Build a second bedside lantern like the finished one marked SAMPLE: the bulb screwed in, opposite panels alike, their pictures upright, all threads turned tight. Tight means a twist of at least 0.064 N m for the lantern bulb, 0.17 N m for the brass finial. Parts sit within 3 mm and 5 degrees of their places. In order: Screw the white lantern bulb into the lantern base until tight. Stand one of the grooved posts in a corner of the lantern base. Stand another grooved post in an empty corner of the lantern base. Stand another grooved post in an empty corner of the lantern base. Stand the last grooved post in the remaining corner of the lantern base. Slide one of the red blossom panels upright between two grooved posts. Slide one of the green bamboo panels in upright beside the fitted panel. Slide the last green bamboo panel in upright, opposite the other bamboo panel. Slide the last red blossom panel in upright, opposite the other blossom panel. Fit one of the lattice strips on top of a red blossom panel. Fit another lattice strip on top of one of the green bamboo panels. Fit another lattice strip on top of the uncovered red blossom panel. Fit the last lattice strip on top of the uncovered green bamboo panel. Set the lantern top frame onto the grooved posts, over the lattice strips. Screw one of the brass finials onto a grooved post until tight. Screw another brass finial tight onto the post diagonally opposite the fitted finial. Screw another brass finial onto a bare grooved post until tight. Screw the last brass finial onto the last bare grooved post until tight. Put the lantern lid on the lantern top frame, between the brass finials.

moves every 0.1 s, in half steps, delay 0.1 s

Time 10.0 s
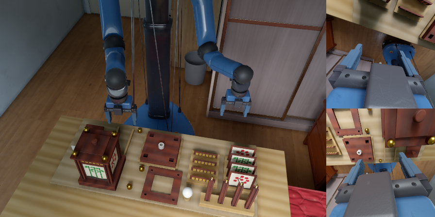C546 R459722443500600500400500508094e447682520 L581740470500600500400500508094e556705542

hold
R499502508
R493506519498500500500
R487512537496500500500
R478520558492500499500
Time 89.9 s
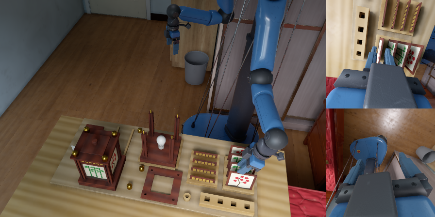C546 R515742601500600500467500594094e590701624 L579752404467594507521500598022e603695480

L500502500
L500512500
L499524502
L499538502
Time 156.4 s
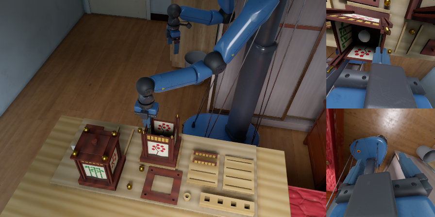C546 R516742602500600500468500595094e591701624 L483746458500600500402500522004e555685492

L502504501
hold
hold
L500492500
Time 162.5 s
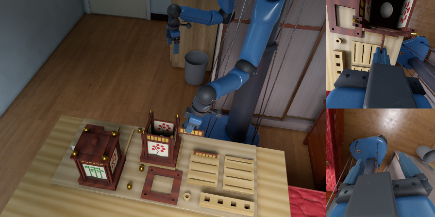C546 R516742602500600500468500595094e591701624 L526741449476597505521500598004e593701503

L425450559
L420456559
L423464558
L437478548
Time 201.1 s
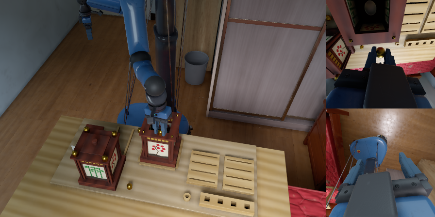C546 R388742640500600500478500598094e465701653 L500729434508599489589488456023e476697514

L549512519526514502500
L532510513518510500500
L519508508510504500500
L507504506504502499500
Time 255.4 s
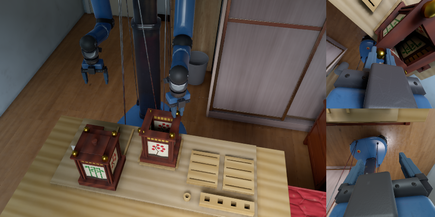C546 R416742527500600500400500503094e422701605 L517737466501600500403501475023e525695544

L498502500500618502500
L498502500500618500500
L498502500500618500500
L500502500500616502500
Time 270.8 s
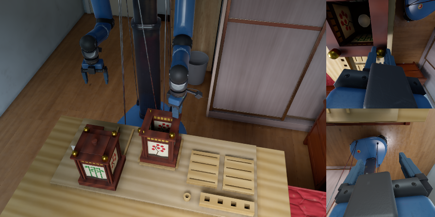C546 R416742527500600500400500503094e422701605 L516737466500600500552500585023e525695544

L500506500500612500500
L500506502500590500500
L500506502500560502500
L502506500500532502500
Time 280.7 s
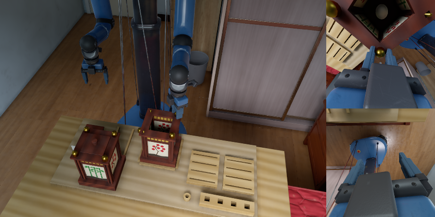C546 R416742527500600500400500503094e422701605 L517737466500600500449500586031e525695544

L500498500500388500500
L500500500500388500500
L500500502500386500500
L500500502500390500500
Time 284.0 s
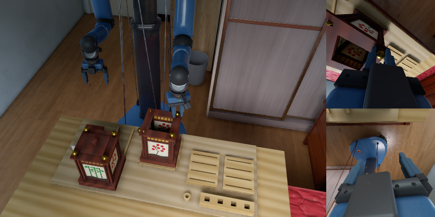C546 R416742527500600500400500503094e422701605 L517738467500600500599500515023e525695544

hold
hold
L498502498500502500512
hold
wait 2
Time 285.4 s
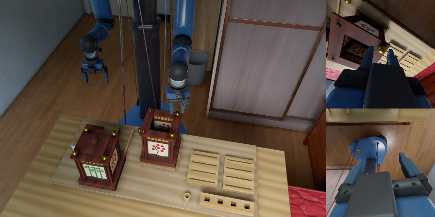C546 R416742527500600500400500503094e422701605 L516731466500600500599500514038e524695543

L461494469500444500500
L451496461500428500500
L445496456500416500500
L441496452500408500500
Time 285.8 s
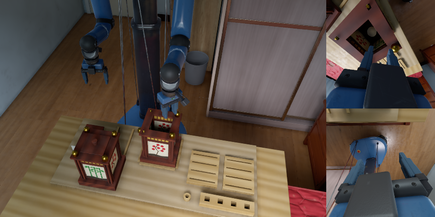C546 R416742527500600500400500503094e422701605 L506729458500600500582499558038e521691536

L436496450500404500500
L436496450498402500500
L437496452498402500500
L437496452498404500500
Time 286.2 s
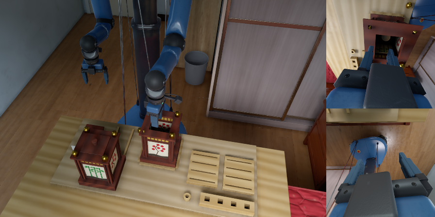C546 R416742527500600500400500503094e422701605 L492729447501600501521499598038e514682525

L441496462498404500500
L447496478498402502500
L458496497498402502500
L466494517500404500500
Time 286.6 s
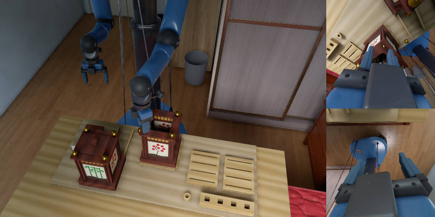C546 R416742527500600500400500503094e422701605 L480728440500600500449500586038e506672516

L473496541500404500500
L482496561498402500500
L488498574500402500500
L490498580500402500500
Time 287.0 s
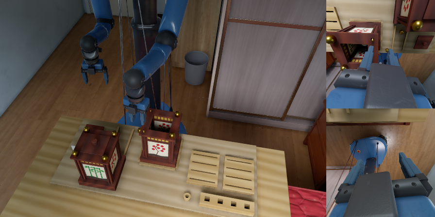C546 R416742527500600500400500503094e422701605 L474727450500600499404500528038e505678522

L492498580500404500500
L492496580500404500500
L492498580502404500500
L492498580502406502500
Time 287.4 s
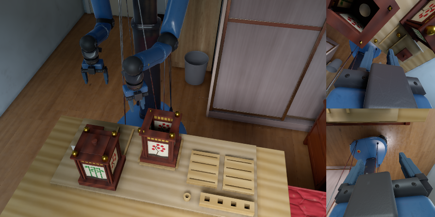C546 R416742527500600500400500503094e422701605 L472727468500600499410500456038e506688536

L492508572500414500500
L494528558500428500500
L495554542502448500500
L497580528502468500500
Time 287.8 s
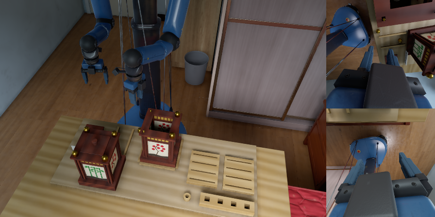C546 R416742527500600500400500503094e422701605 L471731483500600499452499413038e509695548

L500596516500482500500
L500604506
L500606500
L500606500
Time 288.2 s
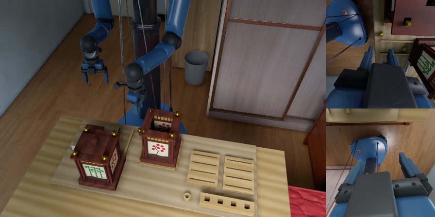C546 R416742527500600500400500503094e422701605 L470753486501600500463500407038e512697554

L500598500
L500590500
L500570498
L500544498
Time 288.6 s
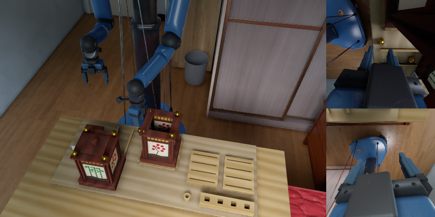C546 R416742527500600500400500503094e422701605 L470774486501600500462501407038e511697553

L500522498
L502508500
hold
L500500500
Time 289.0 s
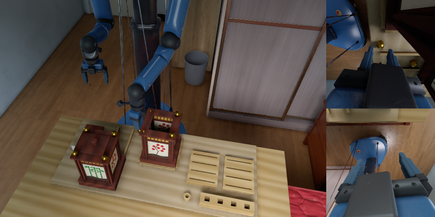C546 R416742527500600500400500503094e422701605 L471779486500600500462500407038e510696551

hold
hold
L500512500
L500524502
L500538502502498502500
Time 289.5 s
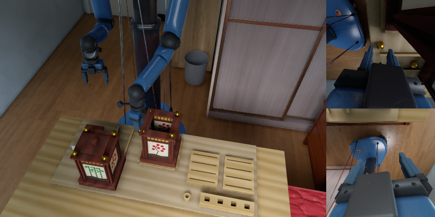C546 R416742527500600500400500503094e422701605 L471781486500600500462500407038e510696551

L498546500
L500540498
L500526500500500500462
L500512500
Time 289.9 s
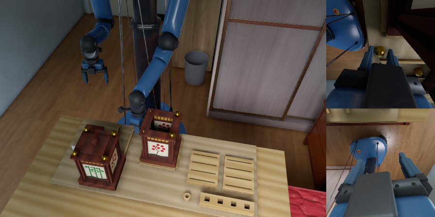C546 R416742527500600500400500503094e422701605 L470790486500600501463500407038e508694546

hold
L500500500
hold
hold
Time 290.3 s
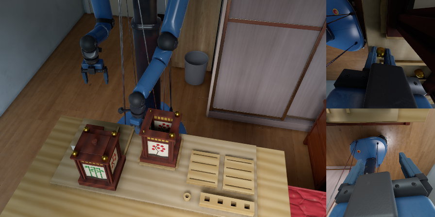C546 R416742527500600500400500503094e422701605 L470790486500600501463500407023e507693545

L500498502
L500490502
L500474500
L500450500
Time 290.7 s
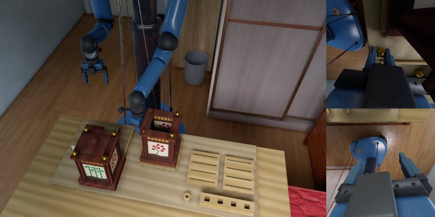C546 R416742527500600500400500503094e422701605 L470789486500600501463500407023e507694546

L502430500
L500412500
L500402500
L500398500
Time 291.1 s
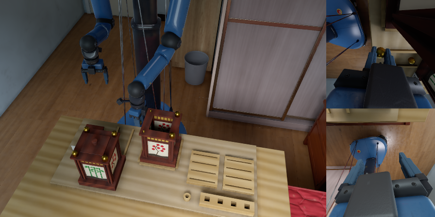C546 R416742527500600500400500503094e422701605 L470772486499600500463500407023e511697552

L500398498
L502396498500498500500
L504398498500492500500
L510410494502478498500
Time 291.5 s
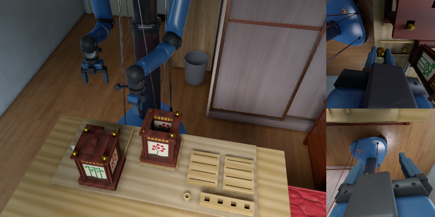C546 R416742527500600500400500503094e422701605 L471749486499600500464499407023e512698554

L518424489502460498500
L526448483500440500500
L533470479500424500500
L539484477502414500500
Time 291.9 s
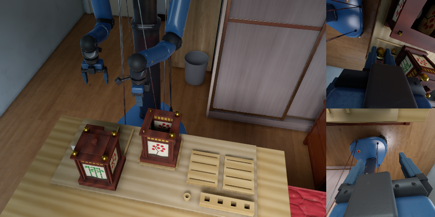C546 R416742527500600500400500503094e422701605 L475735483499600500500500400023e512697551

L539490477500410500500
L537492479500414498500
L533494481500424498500
L528494485500438498500
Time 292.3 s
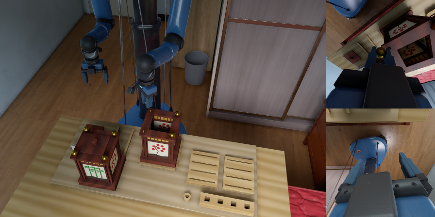C546 R416742527500600500400500503094e422701605 L484733478500600500562500422023e514696549

L520496489500452500500
L514500494498470500500
L506504496498486498500
L502504500500494500500
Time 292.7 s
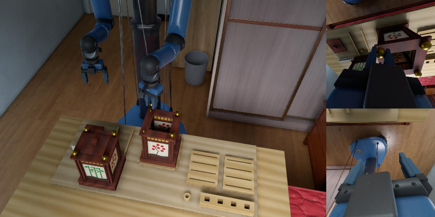C546 R416742527500600500400500503094e422701605 L488733476500600500583500445023e516696548

hold
L500500500500500500500
hold
hold
L494502490
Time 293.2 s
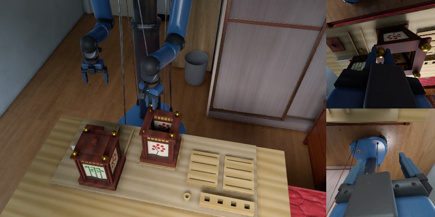C546 R416742527500600500400500503094e422701605 L488733476500600500584500446023e516696548

L489504482
L494506488
L498508496
L500508500
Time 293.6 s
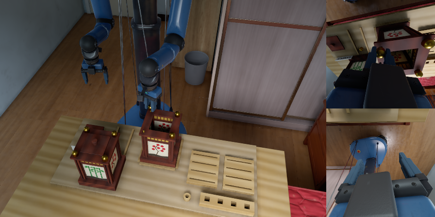C546 R416742527500600500400500503094e422701605 L487734473500600500584500446023e515695545

L500508502
L500508502
L500508500
L500508500
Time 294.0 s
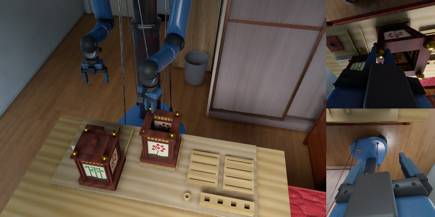C546 R416742527500600500400500503094e422701605 L487736473500600500584500446023e515695546

L500508500
hold
hold
hold
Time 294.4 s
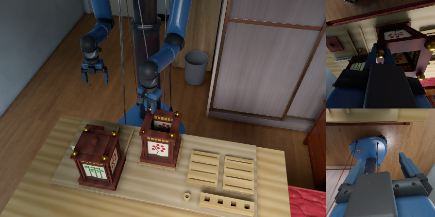C546 R416742527500600500400500503094e422701605 L487737473500600500584500446023e515695546

L502506500500536500500
L500506500500574500500
L500506502500596500500
L500506502500610500500
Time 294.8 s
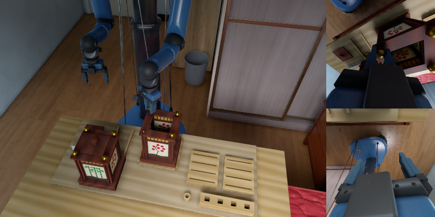C546 R416742527500600500400500503094e422701605 L487737473500600500559500419023e515695546

L502506500500616500500
L502506500500616500500
L500506500500618500500
L500506500500618500500
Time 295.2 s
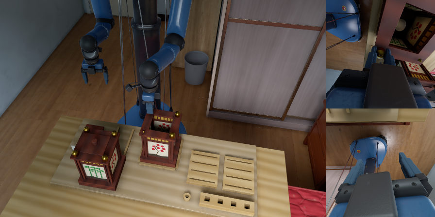C546 R416742528500600500400500503094e422701605 L487737473500600500476500403023e515695546

L502504500500616500500
L502504500500616500500
L500504500500618500500
L500504500500618500500
